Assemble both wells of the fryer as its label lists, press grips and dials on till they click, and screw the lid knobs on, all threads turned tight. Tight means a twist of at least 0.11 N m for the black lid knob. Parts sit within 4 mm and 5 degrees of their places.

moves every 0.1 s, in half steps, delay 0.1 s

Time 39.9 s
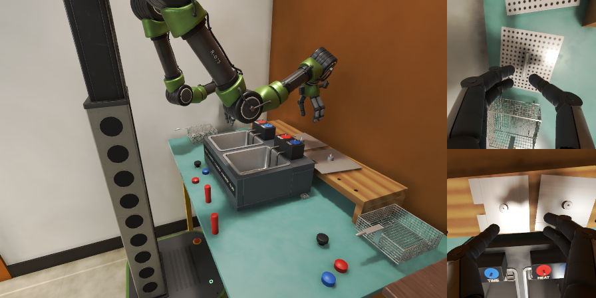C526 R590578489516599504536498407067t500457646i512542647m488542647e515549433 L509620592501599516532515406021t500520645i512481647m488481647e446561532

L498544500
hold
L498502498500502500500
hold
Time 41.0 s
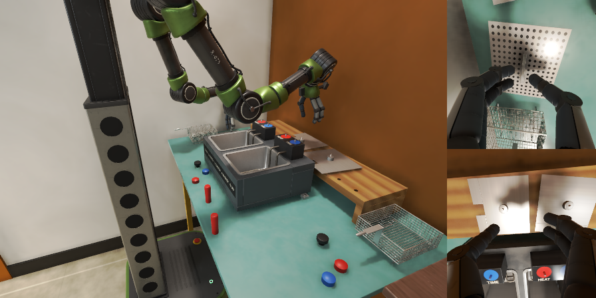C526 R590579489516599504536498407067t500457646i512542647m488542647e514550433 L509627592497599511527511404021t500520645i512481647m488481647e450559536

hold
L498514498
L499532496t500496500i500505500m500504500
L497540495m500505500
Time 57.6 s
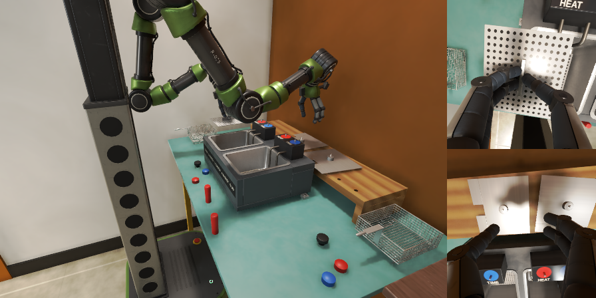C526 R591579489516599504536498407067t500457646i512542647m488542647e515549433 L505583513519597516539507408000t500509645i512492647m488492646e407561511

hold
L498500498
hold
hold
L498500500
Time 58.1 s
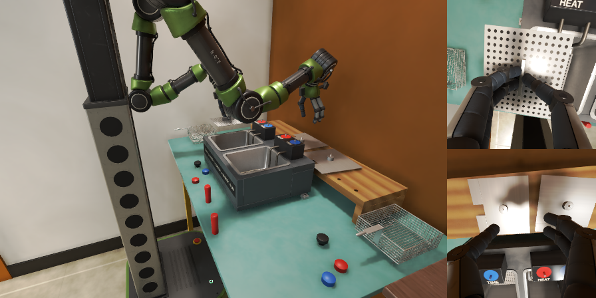C526 R591579489516599504536498407067t500457646i512542647m488542647e515549433 L505583513519597516539507408000t500509645i512492647m488492646e407561511

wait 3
B500497500
B500487500
Lm500517491 B500474500
B500460500
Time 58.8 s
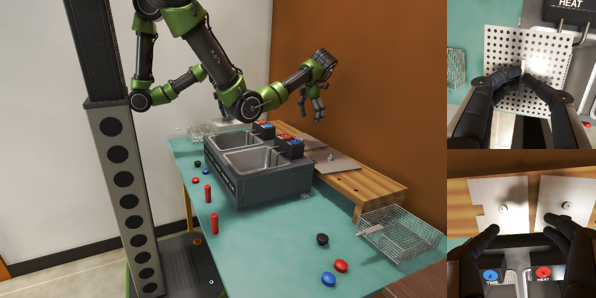C526 R591579488516599504536498407067t500457646i512542647m488542647e515549431 L505584512520597516539507408000t500509645i512492647m488492646e408561510

B500449499
B500442499
B500439499
B500439500
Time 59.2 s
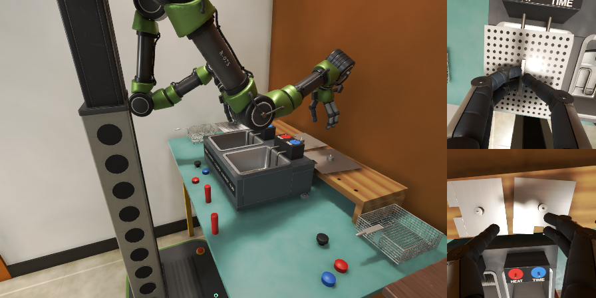C526 R598579468516599504536498407067t500457646i512542647m488542647e522549412 L512584492520597516539507408000t500509645i512492647m488492646e415561491

B500443500
B500450500
B500460499
B500472500
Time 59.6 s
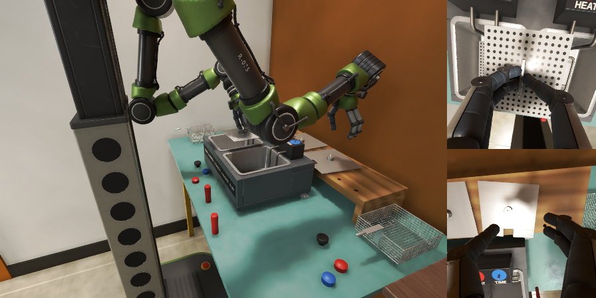C526 R607579445515599505536499407067t500457646i512542647m488542647e531549390 L521584469519597516539508408000t500509645i512492647m488492646e423561468

L497498506498500500500 B500486500
hold
hold
hold
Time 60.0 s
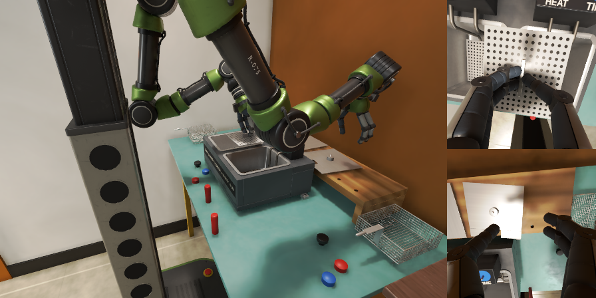C526 R610579437515599505536499407067t500457646i512542647m488542647e533549383 L524583461519597516539507408000t500509645i512492647m488492646e426561461

hold
hold
hold
hold
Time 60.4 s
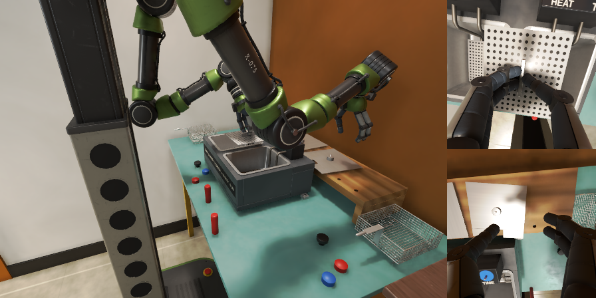C526 R609579439516599504536498407067t500457646i512542647m488542647e533549383 L523584463519597515539507408000t500509645i512492647m488492646e426561461

hold
hold
L500510480
L505524454500502500500
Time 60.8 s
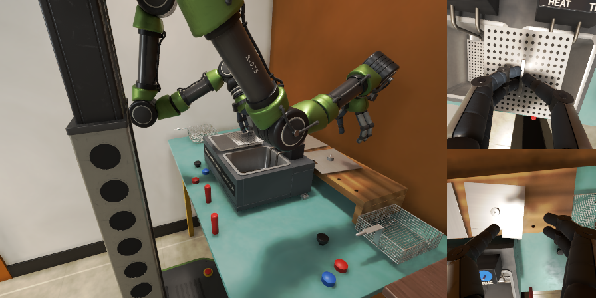C526 R610579438516599504536498407067t500457646i512542647m488542647e533549383 L523584462519597515539507408000t500509645i512492647m488492646e426561461

L510542427
L511552412500504498500
L509556422500504498500
L505550442
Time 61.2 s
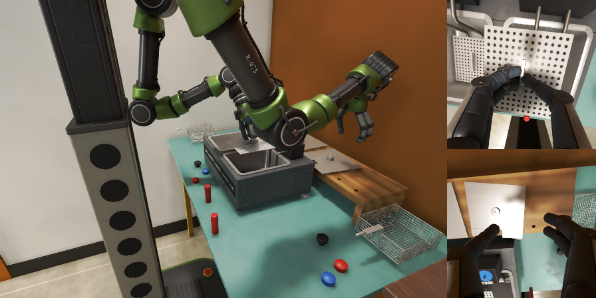C526 R609579438516599504536498407067t500457646i512542647m488542647e533549383 L525588454519597516538507408000t500509645i512492647m488492646e425560466

L502534468
hold
hold
hold
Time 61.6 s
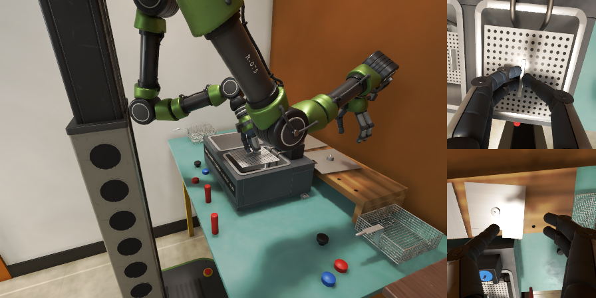C526 R609579438516599504536498407067t500457646i512542647m488542647e533549383 L526596445520597516537507407000t500509645i512492647m488492646e426560469

hold
L498514498
L498532498
L498554498
L498566500t500482491
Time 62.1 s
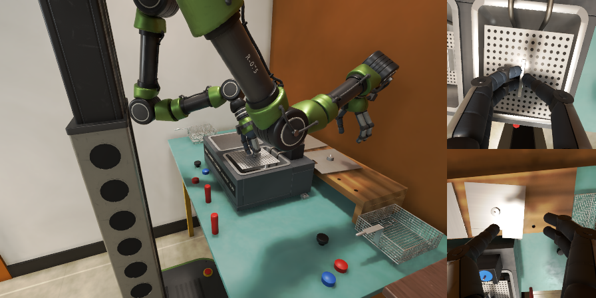C526 R609579438516599504536498407067t500457646i512542647m488542647e533549383 L526599444520597515537507407000t500509645i512492647m488492646e425560469

L498574500
L498574500
L498562500
L498548500
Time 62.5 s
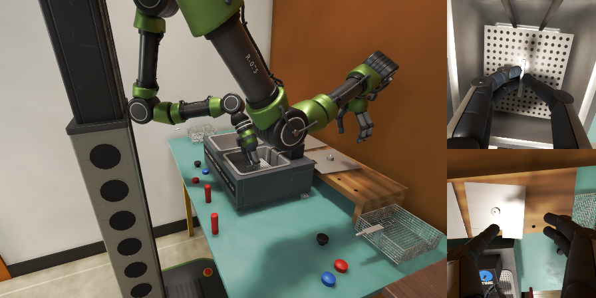C526 R609579438516599504536498407067t500457646i512542647m488542647e533549383 L526611444520597515536507407000t500509645i512492647m488492646e424560469

L498534500
L498526498
L498514498
Lt500486494i500514494m500513494
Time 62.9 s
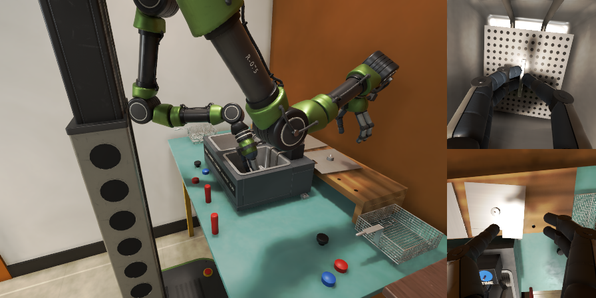C526 R609579438516599504536498407067t500457646i512542647m488542647e533549383 L526619445520597515537507407000t500509645i512492647m488492646e424560469

Lt500495498i500505498m500505498
Lt500501500i500499500m500499500
L498496500t500502500i500498500m500498500
L498494500t500503500i500497500m500497500
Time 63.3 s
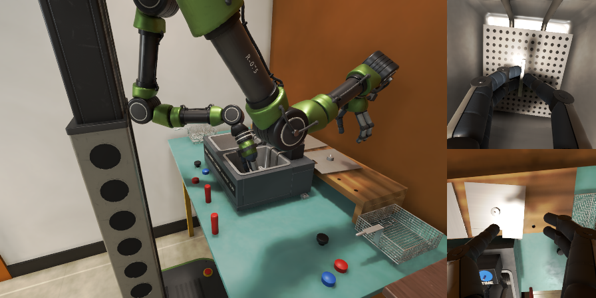C526 R609579438516599504536498407067t500457646i512542647m488542647e533549383 L526620444520597515537507407001t500510645i512492647m488491646e424560469

Lt500503500i500496500m500496500
Lt500504500i500495500m500496500
hold
hold
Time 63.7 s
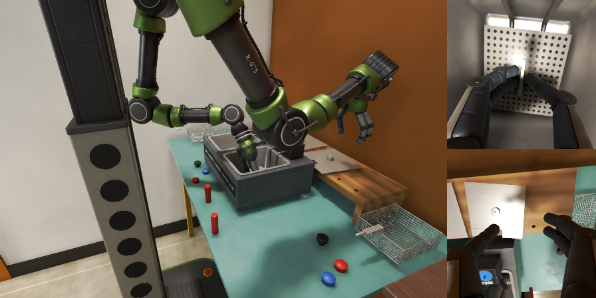C526 R609579438516599504536498407067t500457646i512542647m488542647e533549383 L526619444520597515537507407010t500514646i512487647m488487646e424560469

hold
R502508480500500502500 L500474500
R504518458 L500446500
R510534429499500504500 L497414506500504500500
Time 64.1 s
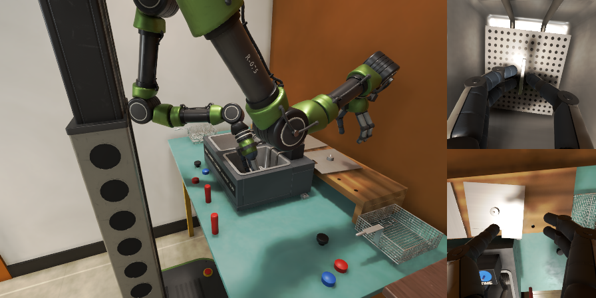C526 R610579438515599504536498407067t500457646i512542647m488542647e533549382 L526618444520597515536507407014t500516646i512485647m488486646e424560469

R514542409499500506500 L495396515502510502500t500504500i500497500m500496500
R516550395498502508500 L488400540505528507500t500512500i500488499m500488500
R515552391498502508500 L483414566507544507500t500520500i500480500m500480500
R516552389496500507500 L479432588510560502500t500523500i500476500m500476500
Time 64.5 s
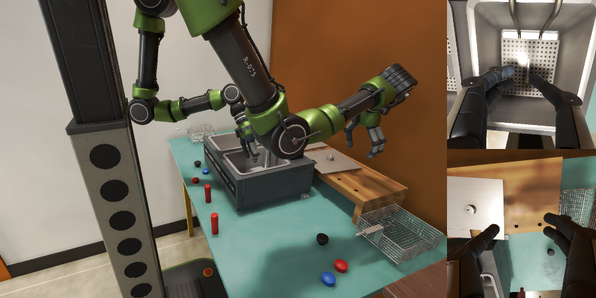C526 R612587422511599504535499406067t500457646i512542647m488542647e533551376 L525601449520597514527509404027t500523646i512479647m488479647e424560467

R516552389496500507500 L474446599514566492500i500483500
R516552389496500507500 L469456606520564480500m500490500
R516552389496502507500 L464464609529560469500
R515554391496500507500 L463474605537556467500
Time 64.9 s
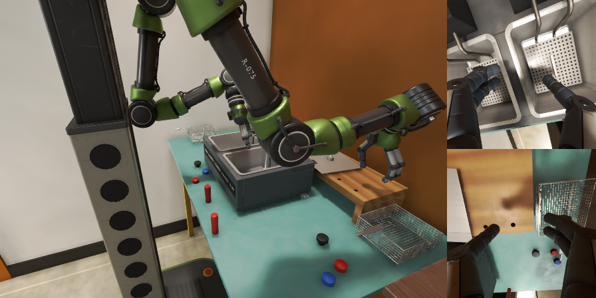C526 R615597402507600502535500406067t500457646i512542647m488542647e533552369 L522591466532594513492517402066t500543646i512459647m488459647e425560459

R515556393496500507500 L462482599545554470500
R516558399498500508500 L467492587551554479500
R514556407499502506500 L470498580554554486500
R512550429497502504500 L472502572556554497500
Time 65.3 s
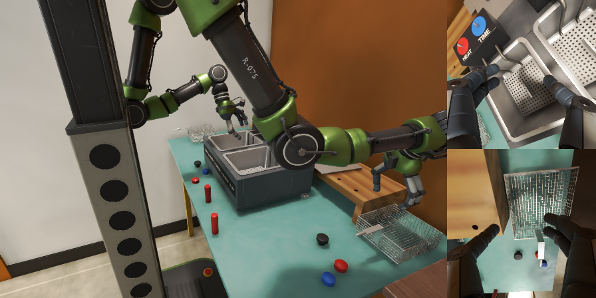C526 R618607384502600501535500406067t500457646i512542647m488542647e536551363 L516588482553582522466544417067t500543646i512458647m488458647e419557449

R505540452497500504500 L472504570556554505500
R503524476498500502500 L473506566557554513500
L475506564555554519500
L475506566554552527500
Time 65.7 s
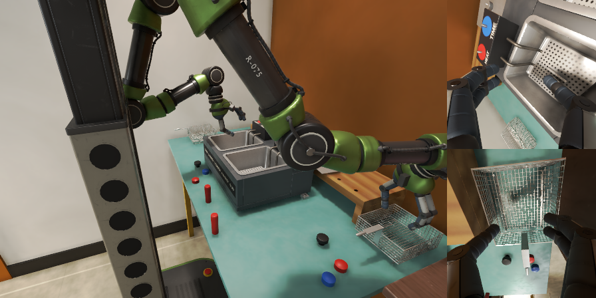C526 R619613376500600500535500406067t500457646i512542647m488542647e539549360 L513588493559575528446563445068t500543646i512458647m488458647e418556444

L474504568553550533500
L476504571548550538500
L476504571543550543500
L472504582534548547500
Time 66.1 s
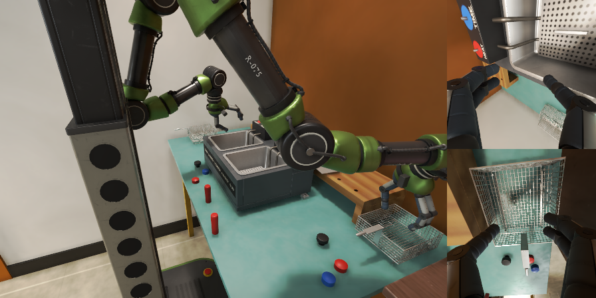C526 R619614376500600500534500406067t500457646i512542647m488542647e539549360 L509589505556576533423563486068t500543646i512458647m488458647e420557445

L467504595526542552500
L464504611518536552500
L462506619508534554500
L462506619497538555500
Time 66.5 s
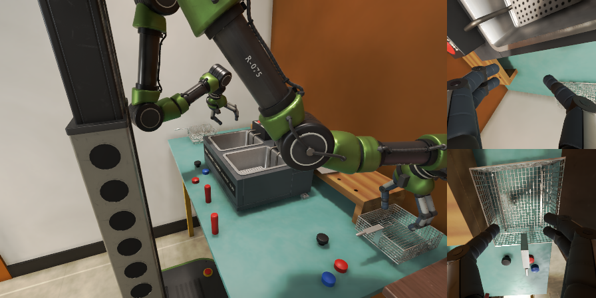C526 R619614376500600500534500406067t500457646i512542647m488542647e539549360 L503590523539586533408534520068t500543646i512458647m488458647e430560449

L463506617487544555500
L460506621478542549500
L457506628473536542500
L452508631473532533500
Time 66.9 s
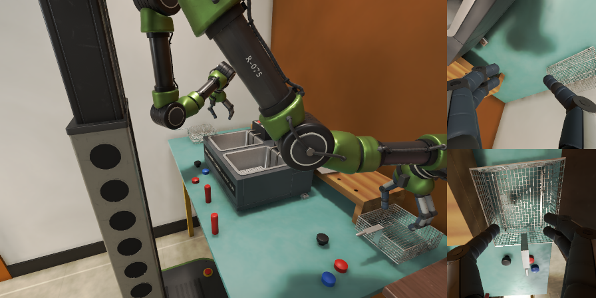C526 R619614376500600500534500406067t500457646i512542647m488542647e539549360 L496592543518597518410509542068t500543646i512458647m488458647e448564461

L446514628476534528500
L436526618484546519500
L424538605493558513500
L414552587498566508500
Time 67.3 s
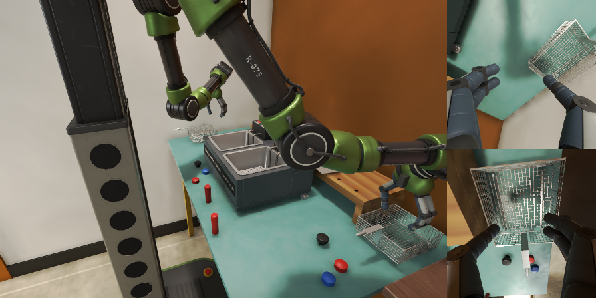C526 R619614376500600500534500406067t500457646i512542647m488542647e539549360 L488594562505600503418502557068t500543646i512458647m488458647e458562478

L407562571501566504500
L405570557501562504500
L410570545502556502500
L428562535502544502500
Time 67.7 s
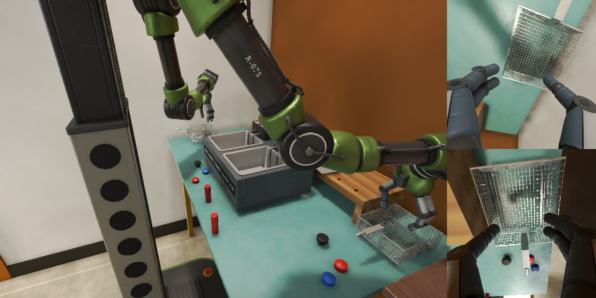C526 R619613376500600500534500406067t500457646i512542647m488542647e539549360 L473604575501600499446501584068t500543646i512458647m488458647e455562480

L451550523502530500500
L473530511
hold
hold
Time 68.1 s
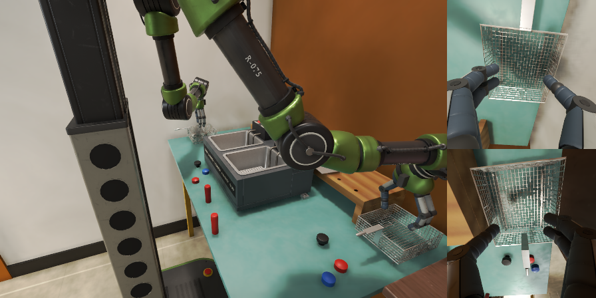C526 R619613376500600500534500406067t500457646i512542647m488542647e539549360 L463613581500600499465500594068t500543646i512458647m488458647e453562480

L498500498
hold
R498502500 L498504500
R498520500 L498522500
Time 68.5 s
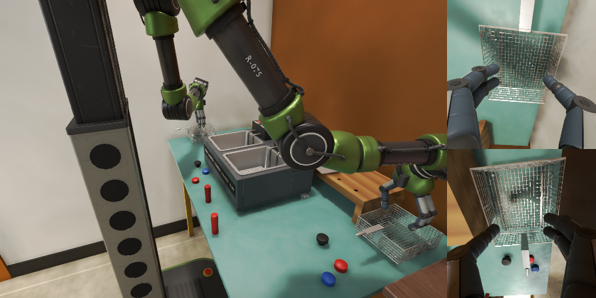C526 R619613376500600500534500406067t500457646i512542647m488542647e539549360 L463613580500600500465500594068t500543646i512458647m488458647e453562479

R498542500 L498544500500502500500
R500562500 L500562498
R500568500t500496500i500504500m500504500 L500568498t500504500i500495500m500496500
R500560500t500488500i500512500m500512500 L500560498t500512500i500488500m500488500
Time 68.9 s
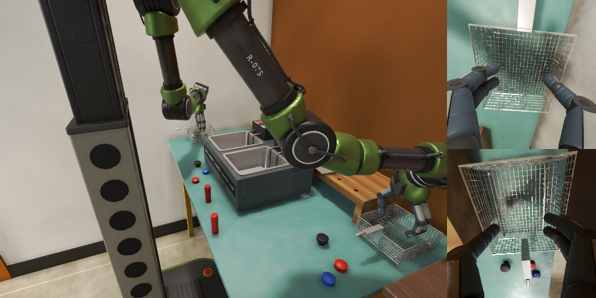C526 R619620376500600500534500406067t500457646i512542647m488542647e540548360 L463620581500600500466500594068t500543646i512458647m488458647e453562479

R498546500m500512500 L498546500
R498526498 L496526499
Rt500495500i500505500 Lt500505499i500495499m500495499
Rt500494499i500506499m500506499 Lt500506499i500495499m500495499
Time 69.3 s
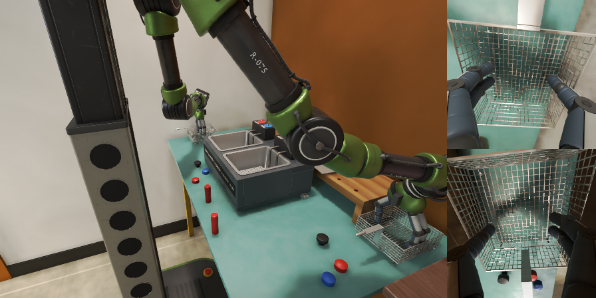C526 R620628376500600500534500406082t500450646i512549647m488550647e543546360 L463628581500600500466500594083t500550646i512450647m488450647e453562480

R496504501t500493499i500507499 L500506498t500507499i500494499m500494499
R496504501t500492499i500507499m500507499 L500504498t500509499i500493499m500493499
Rt500490499i500508499m500508499 Lt500510499i500492499m500492499
Rt500489499 Lt500511499m500491499
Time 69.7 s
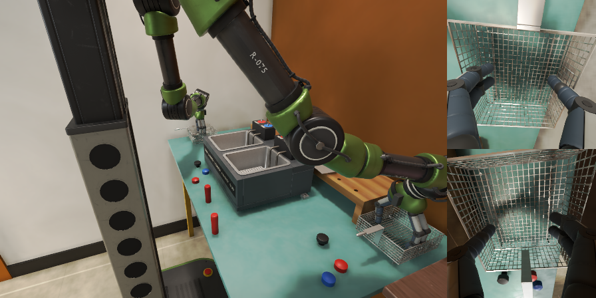C526 R620628376500600500534500406083t500450646i512550647m488550647e544546360 L463628581500600501466499594083t500550646i512450647m488450647e453562480

Rt500488499i500509499m500509499 Lt500512498i500491499
Rt500487498i500510498m500510498 Li500490498m500490498
Lt500513497
Rt500486497i500511498m500511498 Lt500514497i500489498m500489498
R496502501t500485497 Lt500515497m500488498
R496494501t500484497i500512498m500512498e500492502 L498494500t500516497i500488498e500490500
R496476501t500483496i500513497m500513497e500474502 L498478500t500517496i500487497m500487497e500474500
R498456500e498458502 L498456500t500518496m500486497e500458500
R500436498t500482496i500514497m500514497e498450502 L498438500t500519496i500486497e500448500
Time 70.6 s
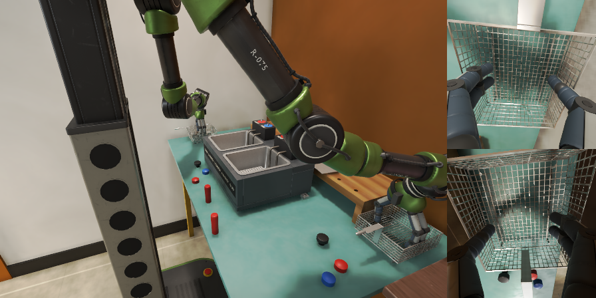C526 R619626376500600500534500406084t500449646i512550647m488550647e543545360 L463626580500600500466500594084t500550646i512450647m488450647e453561479

R496432497t500481496i500515497m500515497e498450500 L496432499t500520496i500485497m500485497e500448500
R496440497t500480495i500516496m500516496e500448500 L496440497t500521495m500484496e500448500
R498446498t500479495e504446501 L498446498t500521495i500484496e500448500
R498458500t500479494i500517496m500517496e508442500 L500458500t500522495i500483496m500483496e500448502
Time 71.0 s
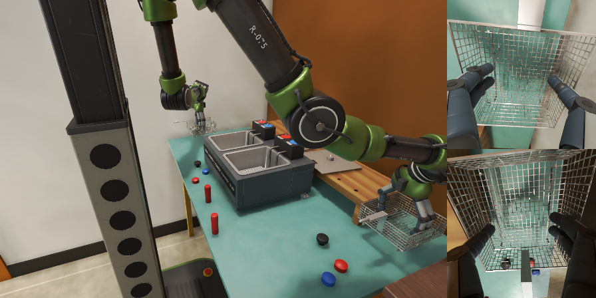C526 R619616376500600500534500406084t500449646i512550647m488550647e542537360 L462616580500600500466500594084t500551646i512450647m488450647e453552479

R500472500t500478494i500518496m500518496e508456500 L500474500t500523495i500482496m500482496e502462502
Rt500477494i500519496m500519496 Lt500524494m500481495
Rt500476494 Lt500524494i500481495m500480495
Rt500475494i500520495m500520495 Lt500525494i500480495m500479495
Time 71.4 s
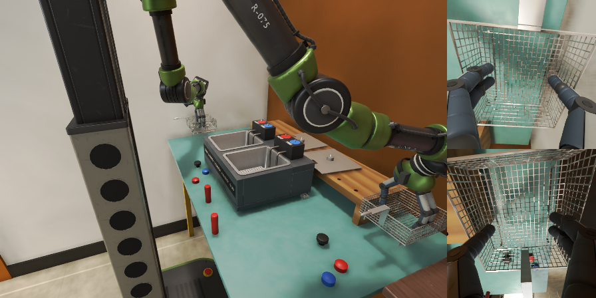C526 R619612376500600500534500406084t500449646i512550647m488550647e543529360 L463612581500600500466500594084t500551646i512450647m488450647e453545480

Ri500521495m500520495 Lt500526493i500479495
Rt500474493m500521495 Li500478495m500478495
R496496499t500473492i500522494m500522494 L499494496t500527492i500478494m500477494
R482484499t500472492 L508486481i500477494m500476494
R464468497t500471492i500523494m500523494 L518474459t500528492i500476494
R437446498 L532458431t500529491i500476493m500475493
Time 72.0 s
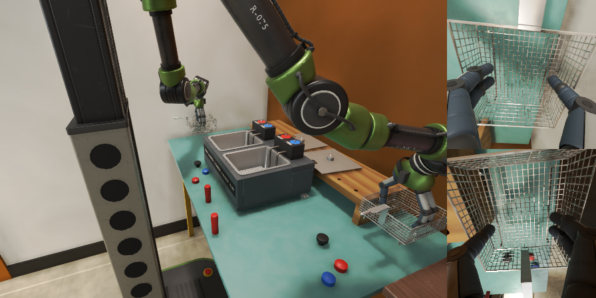C526 R618610376500600500534500406084t500449646i512551647m488550647e542530360 L464611579500600500466500594084t500551646i512450647m488450648e453546479

R417432498t500470491i500524493m500524493 L540446408t500530491i500475493m500475493
R399426507500502500500t500469491i500525493m500525493 L547438393m500474493
R392430520500506500500t500468491 L551436388t500531490i500474492m500474492
R389440535500510500500i500526492m500526492 L555438386500500498500t500532490m500473492
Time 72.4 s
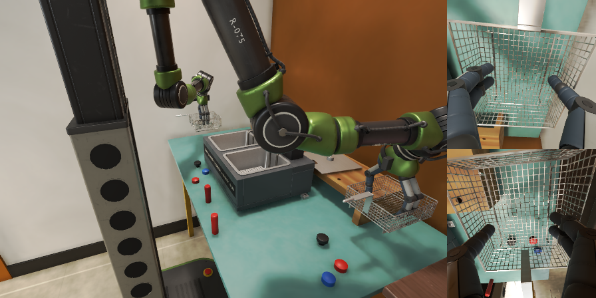C526 R604600377500600500534500406084t500449646i512551647m488550647e526539360 L471602564500600500466500594085t500551646i512449647m488449648e451547466

R390452550502510500500t500467490m500527492 L555440386i500473492
R390462562502504500500i500527492 L555446384500500500500t500533490m500473491
R391470568502494502500i500528492m500528492 L554452380i500472492m500472491
R392474573500490502500i500529491m500529491 L554464378
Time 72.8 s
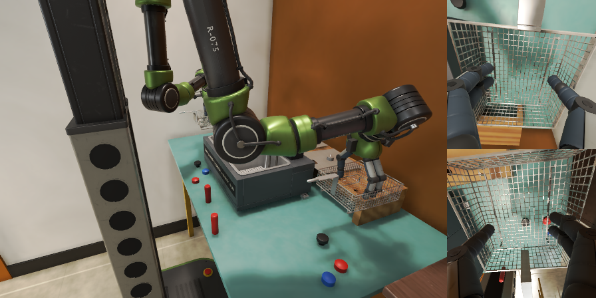C526 R586592386501600500530500404084t500448646i512550647m488550647e507545361 L480592544500600501466499594084t500551646i512449647m488449647e445546453

R392478573500490500500t500467490i500530491m500530491 L555472374t500534490i500471491m500471491
R392478573502494500500 L555480374i500471491m500470491
R392478573i500531491m500531491 L556484372
R394478575i500531490m500531490 L556488372i500470490m500469490
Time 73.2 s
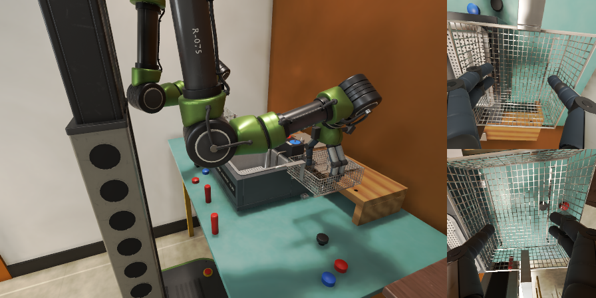C526 R569588397501600500534499406085t500449646i512550647m488551647e492547361 L489588525499600502466498594085t500551646i512449647m488449647e434544448

R394478575t500466490i500531490m500531490 L557490375t500535489
R394478575 L558496379i500469490m500469490
R394478573t500465489i500531489m500531489 L558504389
R394478573 L552514412m500468489
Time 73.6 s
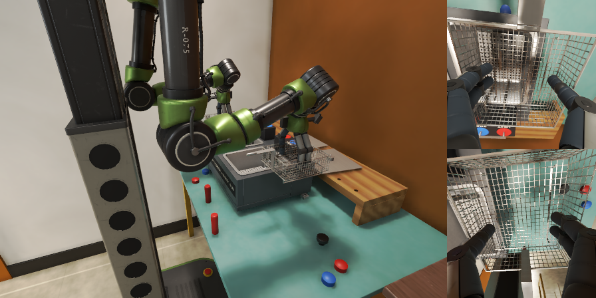C526 R549584412500600500535500406085t500449647i512552647m488552647e481547357 L500586501500600502466498594085t500551646i512448647m488448647e426543454

R396480575i500531489m500531489 L541520439i500469489
R405490581i500532489m500532489 L525516466500500500500i500468489
R415504591 Lm500468489
R438520598 Lt500536489i500468489m500468489
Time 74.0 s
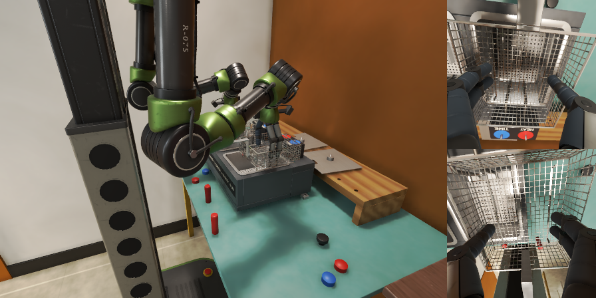C526 R532582425500600500535500406085t500449647i512552647m488552647e477546350 L507589491499600502466498594085t500550646i512448647m488448647e428544460

R458534600i500533489m500533489
R478540583m500533488 Lm500467488
R488536561i500533488 Lt500537489i500467489
R495522534t500465489i500533488m500533488
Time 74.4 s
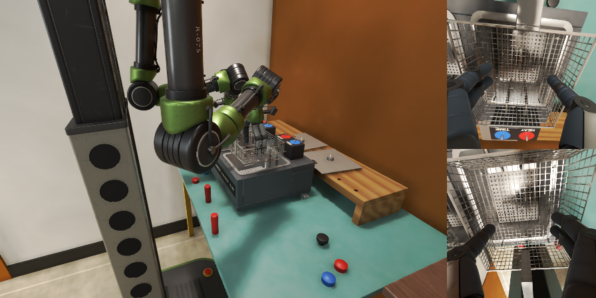C526 R524588441500600500535500406086t500450647i512553647m488553647e483546352 L507590491499600502466498594085t500550647i512447647m488447647e429544460

R499510514 L498498498m500467488
R499500504 Lt500537488
Rm500533488
hold
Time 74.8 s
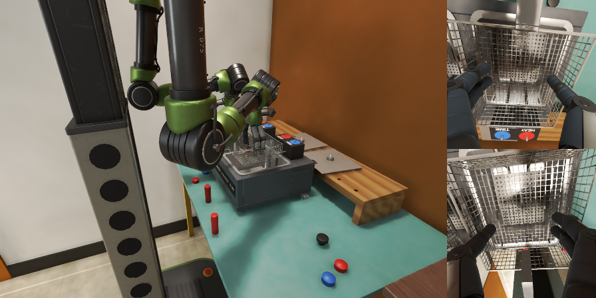C526 R524590444500600500535500406086t500451647i512553647m488553647e485547355 L507590491500600502466498594086t500550647i512446647m488447647e429544460

R500500500 L498500500i500469488
R500512502 L498518500t500536488
R497528504 L498540500500502500500
R498548502 L496566497
R498562502 L498580498
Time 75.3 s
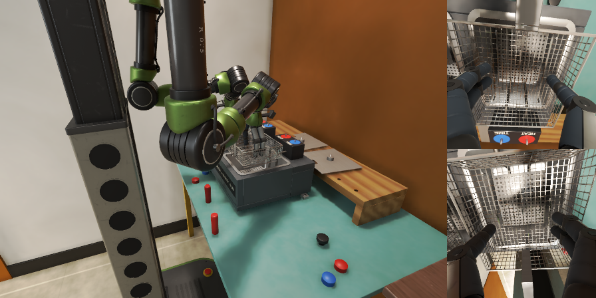C526 R524592444500600501535501406086t500451647i512554647m488553647e485547355 L507593491499600502466498594085t500549647i512446647m488446647e428544460

R498572500 L498582498
R498572498 L498574498
R498562498t500465489 L498556498i500470489
R498548498 L498540498
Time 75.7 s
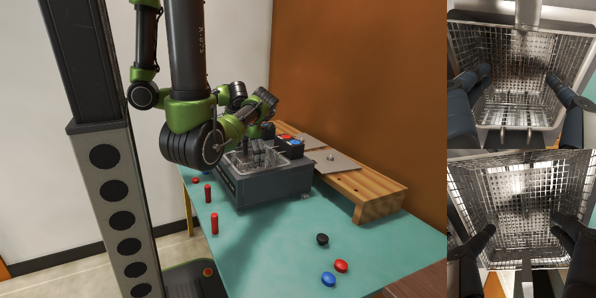C526 R524604445500600500535500406086t500451647i512554647m488553647e485547355 L507607491499600502466498594085t500548647i512446647m488446647e428544460

R498534498i500532488m500533488 L498522500
R498526498
Rt500464489
R498506500 Lm500469489
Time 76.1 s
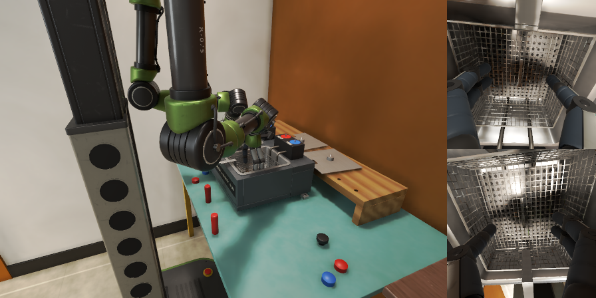C526 R524612445500600501535501406085t500451647i512554647m488554647e485547355 L507612491499600502466498594085t500548647i512446647m488446647e429544460

hold
Li500470490
Rt500481495i500516495m500516495 Lt500520495i500485496m500484496
Rt500496498i500494499m500495499 Lt500505498i500506499m500506499
Rt500500499i500491500m500491500 Lt500501499i500510500m500510500
Rt500503499i500495500m500495500 Lt500498499i500505500m500505500
